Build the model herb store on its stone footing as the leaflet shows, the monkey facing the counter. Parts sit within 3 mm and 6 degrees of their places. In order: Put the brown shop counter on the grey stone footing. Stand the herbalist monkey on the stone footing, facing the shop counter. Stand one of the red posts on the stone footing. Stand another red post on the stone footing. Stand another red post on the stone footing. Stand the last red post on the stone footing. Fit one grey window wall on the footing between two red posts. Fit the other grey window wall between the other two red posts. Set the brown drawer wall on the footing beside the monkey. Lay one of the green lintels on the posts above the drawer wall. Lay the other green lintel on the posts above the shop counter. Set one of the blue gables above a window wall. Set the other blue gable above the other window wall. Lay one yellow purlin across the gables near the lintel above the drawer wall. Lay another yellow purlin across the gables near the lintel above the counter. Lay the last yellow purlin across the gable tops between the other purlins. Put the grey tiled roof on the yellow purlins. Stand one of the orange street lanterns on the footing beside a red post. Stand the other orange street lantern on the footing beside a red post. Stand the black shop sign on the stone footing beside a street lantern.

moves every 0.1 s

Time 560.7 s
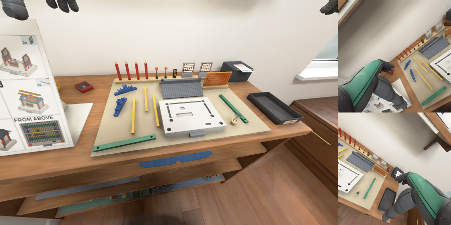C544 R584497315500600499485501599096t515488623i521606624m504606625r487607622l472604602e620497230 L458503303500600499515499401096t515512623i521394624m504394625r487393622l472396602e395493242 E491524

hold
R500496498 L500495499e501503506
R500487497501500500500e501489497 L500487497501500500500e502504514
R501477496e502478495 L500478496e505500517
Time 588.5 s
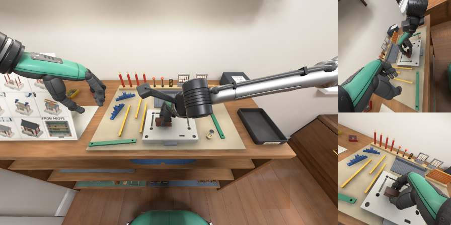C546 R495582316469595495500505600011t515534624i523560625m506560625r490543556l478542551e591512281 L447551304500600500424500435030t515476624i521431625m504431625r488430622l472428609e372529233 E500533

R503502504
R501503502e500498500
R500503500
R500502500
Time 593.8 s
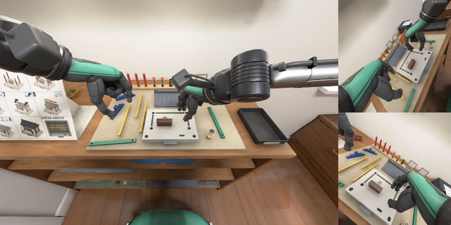C546 R515568314480598499480497598030t515524624i524569625m506570625r490540566l479539560e610509263 L469552304508600496451500413028t515482625i515421626m506456574r490460566l478461560e378528252 E500533

R552480494501484495500 L542509500498481495500t500499500i500505500
R553481493501484495500 L542510500498481495500t500501500
R553482493501484495500 L542511500499481495500t500492499i501508499m500500498r500500499l500500499e534495542
R554483494501485495500 L542510500499481495500t500498500i500501500m499500500r499500500l501500500e538493540
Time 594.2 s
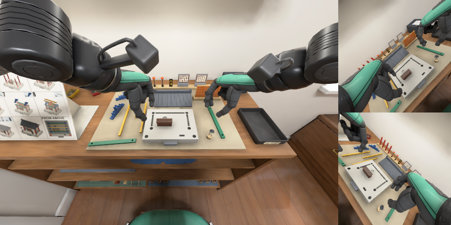C546 R537560311487599497458497591030t515524624i524569625m506570625r490540566l479539560e624520242 L487556304515599496477500403023t515480624i516428625m506456574r490460566l478461559e390527270 E500533

R554484493502485495500 L542511500499481495500m500500501r500500501
R554484493502484495500 L542512500500481495500m500500501r500500501
R554485493502484495500 L542512500500480495500
R555486493502484495500 L543513499500480494500
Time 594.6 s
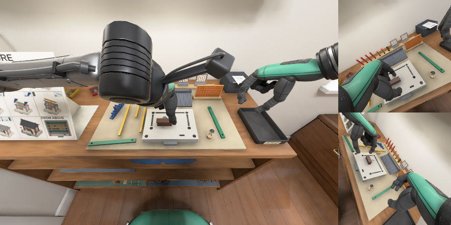C546 R560553308493600498438498579030t515524624i524569625m506570625r490540566l479539560e628530227 L505561305523597501505500400022t515479624i515427625m506456574r490460566l479461560e410526285 E500533

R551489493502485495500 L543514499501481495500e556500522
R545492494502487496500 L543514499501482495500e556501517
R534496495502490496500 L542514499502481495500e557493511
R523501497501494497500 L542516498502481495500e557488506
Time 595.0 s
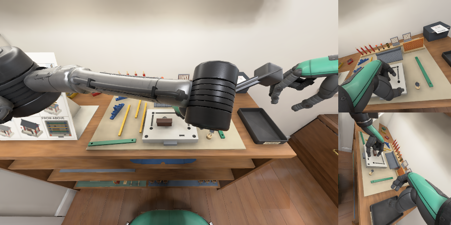C546 R579550306498600501424498566030t515524624i524569625m506570625r490540566l479539560e628535220 L523568305528596509532499405022t515479625i515427626m506456574r490460566l479461560e434526293 E500533

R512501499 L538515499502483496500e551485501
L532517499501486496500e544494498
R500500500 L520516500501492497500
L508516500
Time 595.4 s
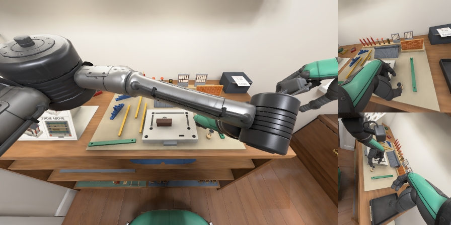C546 R582551306499600501423499564030t515524624i524569625m506570625r490540566l479539560e628536220 L537575305530594517550500414022t515479625i515427625m506456574r490460566l479461560e452523293 E500533

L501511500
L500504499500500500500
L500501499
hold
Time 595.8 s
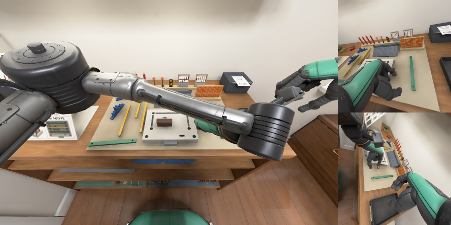C546 R582551305500600501423499564030t515524624i524569625m506570625r490540566l479539560e628536220 L537578305530594517551500414022t515479625i515427625m506456574r490460566l479461560e454525293 E500533

hold
hold
hold
L497495505500503500500
L493491512500507500500
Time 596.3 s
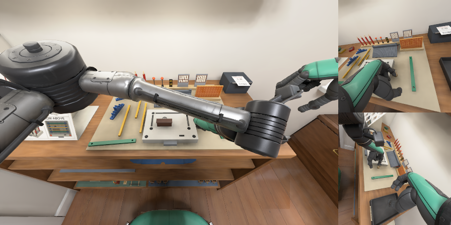C546 R582551306500600501423499564030t515524624i524569625m506570625r490540566l479539560e628536220 L536577306531594516548500412022t515479625i515427626m506456574r490460566l479461560e452525293 E500533

L488489521500511500500
L485492526500514501500
L485496525500514501500
L488502521500512500500e473499498
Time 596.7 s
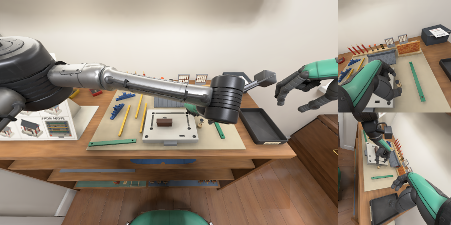C546 R582551306500600501423499564030t515524624i524569625m506570625r490540566l479539560e628536220 L531574316532594510530500405022t515479625i515427625m506456574r490460566l479461560e440523293 E500533

L493508512
L498510504500502500500
L500508500
hold
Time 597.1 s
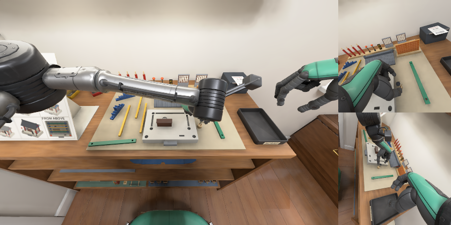C546 R582551306500600501423499564030t515524624i524569625m506570625r490540566l479539560e628536220 L530578318533594509527499404022t515479625i515427625m506456574r490460566l479461560e436524293 E500533

hold
hold
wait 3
L500507499
L501514499500501500500
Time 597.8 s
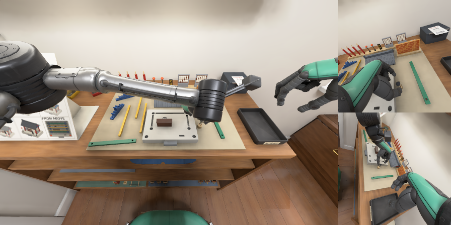C546 R582551306500600501423499564030t515524624i524569625m506570625r490540566l479539560e628536220 L530579318533594509527500404022t515479625i515427625m506456574r490460566l479461560e436525293 E500533

L501518499
L501517499
L500516499
L500515500e501505501
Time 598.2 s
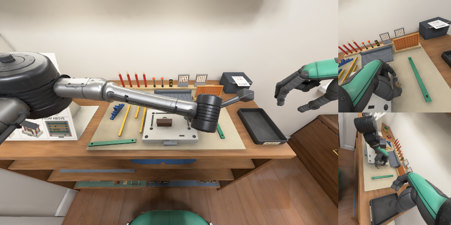C546 R582551306500600501423499564030t515524624i524569625m506570625r490540566l479539560e628536220 L530586318533594508526499403022t515479625i515427626m506456574r490460566l479461560e436529294 E500533

L499513500e501503500
Re499503501 L500511500
L500505500
hold
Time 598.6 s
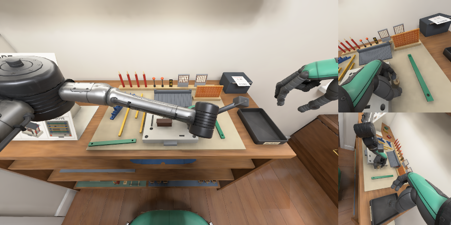C546 R582551306500600501423499564030t515524624i524569625m506570625r490540566l479539560e628536220 L530591318533594508526499403022t515479625i515427625m506456574r490460566l479461560e437530294 E500533

hold
Lt500496500i500503500
Lt500494500i500505500
Li500505500
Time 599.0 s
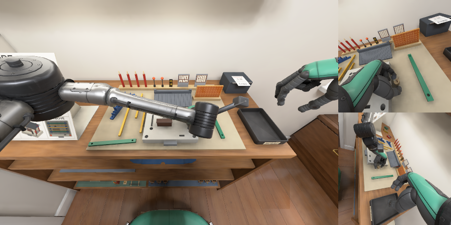C546 R582551305500600501423499564030t515524624i524569625m506570625r490540566l479539560e628536220 L530591318533594508526499403017t515475625i516430626m506457574r490460566l479461560e437530294 E500533

Lt500495500i500505500
Lt500496500i500505500
Lt500496500i500505500
Lt500496500i500506500
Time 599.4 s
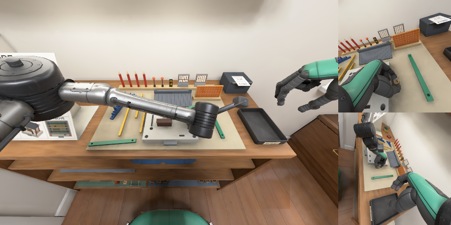C546 R582551305500600501423499564030t515524624i524569625m506570625r490540566l479539560e628536220 L530591318533594508526499403009t516470625i516436626m506457574r490460566l479461560e437530294 E500533

Lt499496500i500506500
Lt499495500i500506500
Lt500497499i500504499
Lt501495498i501506498m500500497r500500498l500499498
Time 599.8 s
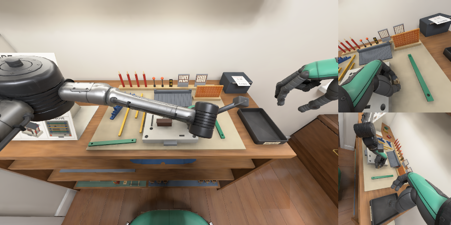C546 R582551305500600501423499564030t515524624i524569625m506570625r490540566l479539560e628536220 L530591318533594508526499403006t515469625i515439626m506456574r490460566l479461560e437530294 E500533

Lr500500497l500500497
Lt501492498i501507498m500500497r500500497
Lm500500497r500500497l500500498
hold
L500499500m500500497r500499498l500499498
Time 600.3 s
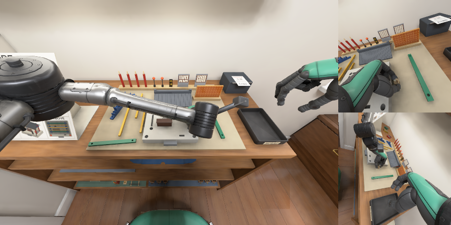C546 R582551305500600501423499564030t515524624i524569625m506570625r490540566l479539560e628536220 L530591318533594508526499403005t515468624i515440626m506456570r490460562l479461556e437530294 E500533

L500492500
L499483500500501500500
L497476500500506500500
L494474502500512500500e480485496
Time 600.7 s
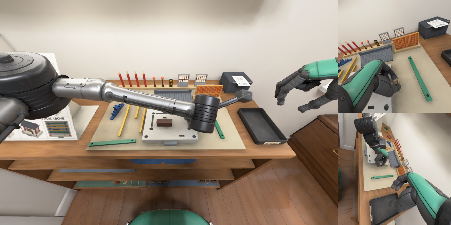C546 R582551305500600501423499564030t515524624i524569625m506570625r490540566l479539560e628536220 L530585318533594507523499403005t515468624i515440626m506456568r490459561l479460555e435528293 E500533

L491477503500517501500e474485494
L490482504500519501500
L489487503500520501500
L489489504500520501500
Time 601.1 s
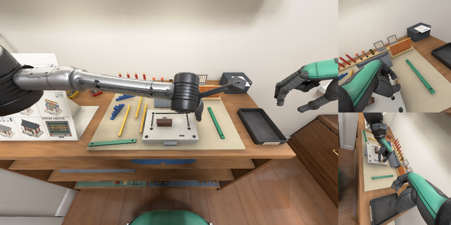C546 R582551306500600501423499564030t515524624i524569625m506570625r490540566l479539560e628536220 L526577319532595498496500400005t515468624i515440626m506456568r490459561l479460555e423524291 E500533

L489490504500520501500
L489491504500519501500
L489493503500519501500e481498492
L489494503500520500500e483499492
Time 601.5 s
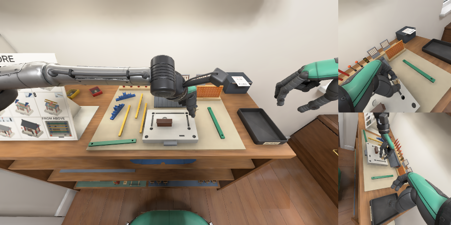C546 R582551306500600501423499564030t515524624i524569625m506570625r490540566l479539560e628536220 L521573320529595490468499405005t515468624i515440626m506456568r490459561l479460555e414523287 E500533

L489495504500520500500e483501492
L489495504501520501500
L489496503501520501500
L489497503501519501500
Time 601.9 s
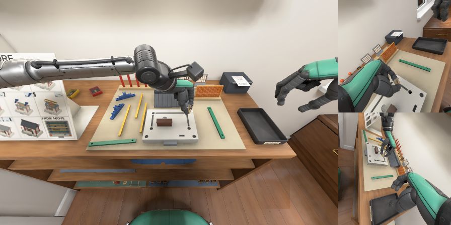C546 R582551306500600501423499564030t515524624i524569625m506570625r490540566l479539560e628536220 L516571321524595482442500418005t515468624i515440626m506456568r490459561l479460555e408524284 E500533

L489498503501519501500
L489498504501520501500
L489499503500520501500
L489499503500520501500
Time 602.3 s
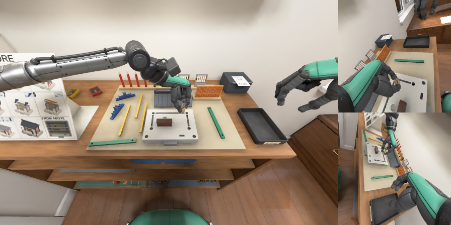C546 R582551305500600501423499564030t515524624i524569625m506570625r490540566l479539560e628536220 L511571323518596477422500438005t515468624i515440626m506456568r490459561l479460555e406528284 E500533

L489499503501520501500
L490499503501520500500
L490500502501520500500
L489501502501520501500e507504504
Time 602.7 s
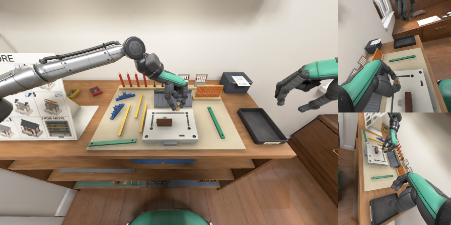C546 R582551305500600501423499564030t515524624i524569625m506570625r490540566l479539560e628536220 L507571324510596474407500463005t515468624i515440626m506456568r490459561l479460555e408532284 E500533

L489501503501520501500
L489501503501520500500
L490502502501520500500
L489502502501519500500
